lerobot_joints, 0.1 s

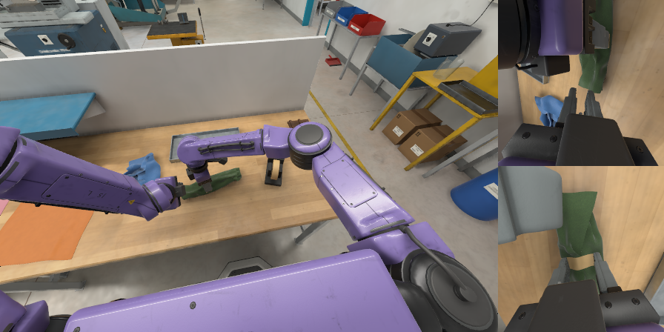R joints 90 -4 73 71 -58 -88 -5, 475 101 27, 0 -1 -100, 97 25 0, 44. L joints 151 10 15 142 -135 -35 65, 435 189 86, 57 0 -82, -82 -1 -57, 18. Torso joints 756. Base. Head -10 55. Camera 120 -12 622, 57 -10 -82, -17 -98 0
{"right_j1.pos": 90.4, "right_j2.pos": -3.9, "right_j3.pos": 72.8, "right_j4.pos": 70.7, "right_j5.pos": -57.8, "right_j6.pos": -88.5, "right_j7.pos": -4.8, "right_grip.pos": 46, "left_j1.pos": 150.6, "left_j2.pos": 9.7, "left_j3.pos": 14.7, "left_j4.pos": 141.8, "left_j5.pos": -134.6, "left_j6.pos": -35.3, "left_j7.pos": 64.7, "left_grip.pos": 19, "t1.pos": 756.3, "forward.pos": 0.0, "left.pos": 0.0, "turn_left.pos": 0.0, "pan.pos": -9.9, "tilt.pos": 55.0}

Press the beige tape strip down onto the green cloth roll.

{"right_j1.pos": 90.1, "right_j2.pos": -4.0, "right_j3.pos": 72.6, "right_j4.pos": 70.4, "right_j5.pos": -58.2, "right_j6.pos": -88.1, "right_j7.pos": -5.1, "right_grip.pos": 46, "left_j1.pos": 150.6, "left_j2.pos": 9.7, "left_j3.pos": 14.7, "left_j4.pos": 141.7, "left_j5.pos": -134.6, "left_j6.pos": -35.1, "left_j7.pos": 64.6, "left_grip.pos": 19, "t1.pos": 756.1, "forward.pos": -0.2, "left.pos": 0.0, "turn_left.pos": 0.0, "pan.pos": -9.9, "tilt.pos": 55.0}
